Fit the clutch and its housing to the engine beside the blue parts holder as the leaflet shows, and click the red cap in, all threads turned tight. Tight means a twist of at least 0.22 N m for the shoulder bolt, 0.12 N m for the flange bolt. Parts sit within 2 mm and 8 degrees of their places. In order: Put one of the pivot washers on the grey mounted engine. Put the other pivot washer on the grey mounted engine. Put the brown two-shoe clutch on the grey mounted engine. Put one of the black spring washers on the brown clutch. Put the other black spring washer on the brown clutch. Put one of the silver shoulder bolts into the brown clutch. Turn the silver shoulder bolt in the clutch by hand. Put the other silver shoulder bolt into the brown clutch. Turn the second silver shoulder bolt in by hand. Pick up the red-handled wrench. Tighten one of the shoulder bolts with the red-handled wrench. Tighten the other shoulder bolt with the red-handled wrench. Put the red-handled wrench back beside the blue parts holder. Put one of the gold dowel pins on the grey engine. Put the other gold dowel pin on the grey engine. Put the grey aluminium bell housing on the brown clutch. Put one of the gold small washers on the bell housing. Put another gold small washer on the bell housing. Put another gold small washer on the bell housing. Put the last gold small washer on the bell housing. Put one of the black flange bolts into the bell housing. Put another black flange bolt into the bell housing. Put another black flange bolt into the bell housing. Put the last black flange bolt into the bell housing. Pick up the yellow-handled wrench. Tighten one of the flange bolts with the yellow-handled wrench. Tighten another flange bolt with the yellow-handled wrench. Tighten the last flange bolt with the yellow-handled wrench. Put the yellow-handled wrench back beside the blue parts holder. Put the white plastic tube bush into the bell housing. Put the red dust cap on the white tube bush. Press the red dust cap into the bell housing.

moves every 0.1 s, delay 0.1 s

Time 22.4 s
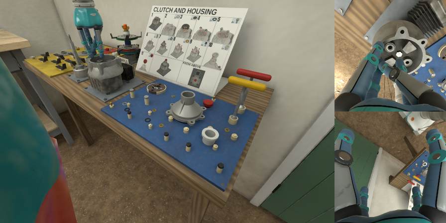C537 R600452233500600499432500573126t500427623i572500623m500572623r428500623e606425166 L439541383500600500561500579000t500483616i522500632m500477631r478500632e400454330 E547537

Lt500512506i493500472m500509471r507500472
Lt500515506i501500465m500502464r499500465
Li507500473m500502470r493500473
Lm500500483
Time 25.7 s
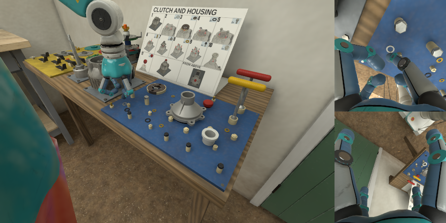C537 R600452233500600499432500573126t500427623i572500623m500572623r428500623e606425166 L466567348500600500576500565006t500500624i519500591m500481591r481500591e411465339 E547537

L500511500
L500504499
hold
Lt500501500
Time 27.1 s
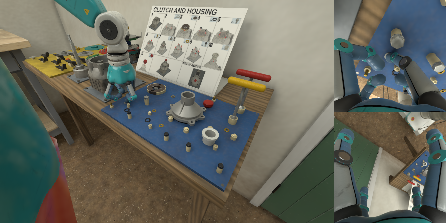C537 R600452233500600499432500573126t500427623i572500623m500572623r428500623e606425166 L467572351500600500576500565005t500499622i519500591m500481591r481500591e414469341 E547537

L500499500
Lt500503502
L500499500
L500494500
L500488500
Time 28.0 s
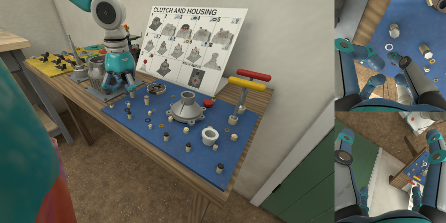C537 R600452233500600499432500573126t500427623i572500623m500572623r428500623e606425166 L468562351500600500576500565007t500501624i519500591m500481591r481500591e411465340 E547537

L499460500t500499500
L500466499
L500476499
L500484500
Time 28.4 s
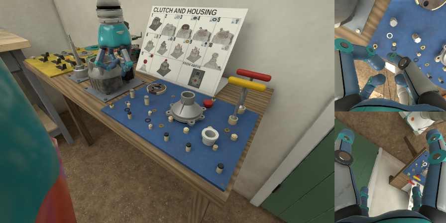C537 R600452233500600499432500573126t500427623i572500623m500572623r428500623e606425166 L468546351500600500576500565006t500500623i519500591m500481591r481500591e406457335 E547537

L499491500
hold
hold
hold
hold
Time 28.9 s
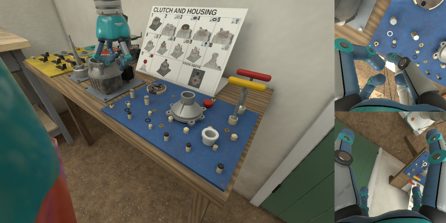C537 R600452233500600499432500573126t500427623i572500623m500572623r428500623e606425166 L467543351500600500576500565006t500500623i519500591m500481591r481500591e405456334 E547537

hold
L500500500
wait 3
Lt500504501i502500504m500499503r498500504
Lt500521506i514500520m500492518r486500520
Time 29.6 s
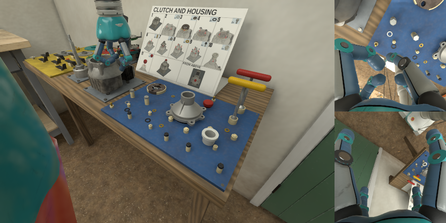C537 R600452233500600499432500573126t500427623i572500623m500572623r428500623e606425166 L467544351500600500576500565006t500500623i519500591m500481591r481500591e405456334 E547537

Lt500542507i542500530m500472531r458500530
Lt500556502i567500516m500458528r433500516
Lt500548496i557500501m500456514r443500501
Lt500533492i534500490m500472502r466500490
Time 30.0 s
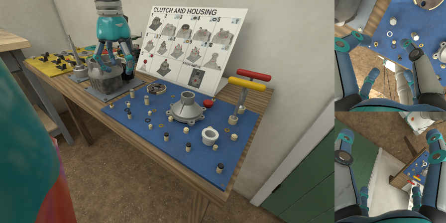C537 R600452233500600499432500573126t500427623i572500623m500572623r428500623e606425166 L467544351500600500576500565071t500540631i558500622m500456621r442500622e405456334 E547537

Li514500492m500487498r486500492
Li507500495r493500495
Li505500496r495500496
L500498499500501500500t500492500i503500497m500508500r497500497
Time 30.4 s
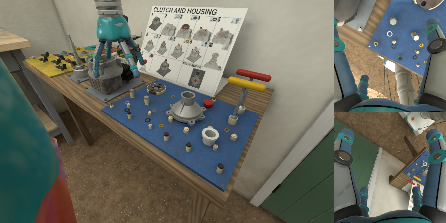C537 R600452233500600499432500573126t500427623i572500623m500572623r428500623e606425166 L467544351500600500576500565126t500572623i593500611m500428623r407500611e405456334 E547537

L500497499500503500500t500487500m500512500
L500496500500504500500m500511500
L499495500500504500500t500492499m500510499
L499495500500505500500t500494500m500511500
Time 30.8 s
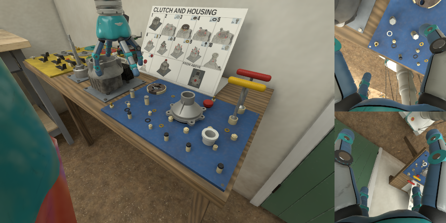C537 R600452233500600499432500573126t500427623i572500623m500572623r428500623e606425166 L468543351500600500578500562109t500561624i596500609m500439624r404500609e405456334 E547537

L500494499500507500500t500495500m500511500
L500493499500508500500t500494500m500512500
L499493500500508500500t500493500m500511500
L499494500500507500500t500492500m500512500
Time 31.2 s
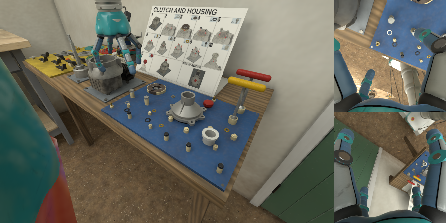C537 R600452233500600499432500573126t500427623i572500623m500572623r428500623e606425166 L468541351500600500584500554089t500554623i596500608m500452623r404500608e404455333 E547537

L500496500500506500500t500492500m500512500
L500498500500506500500t500492500m500512500
L500501500500506500500t500493500m500512500
L499503499500506500500t500488500m500513500
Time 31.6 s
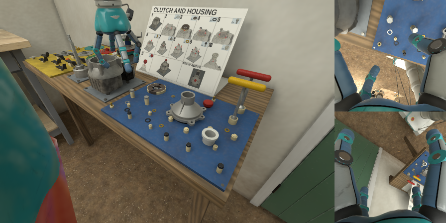C537 R600452233500600499432500573126t500427623i572500623m500572623r428500623e606425166 L468540351500600500589500546065t500544623i596500608m500465623r404500608e404455333 E547537

L499504499500506500500t500488500m500513500
L500503500500506500500t500488500m500506500
L500503500500506500500t500487500m500505500
L499503499500506500500t500490500m500502499
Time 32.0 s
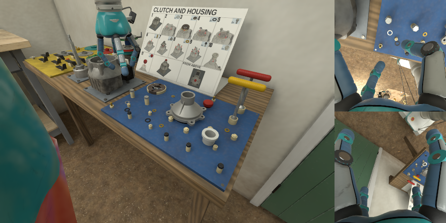C537 R600452233500600499432500573126t500427623i572500623m500572623r428500623e606425166 L468542351500600500593500537038t500530623i596500608m500479624r404500608e404455334 E547537

L499504499500507500500t500491496i498500502m500516493r502500502
L499504499500508500500t500497500i501500500m500502500r499500500
L500505500500509500500t500491496i499500501m500512494r501500501
L500506500500511500500t500482491i495500504m500521486r505500504
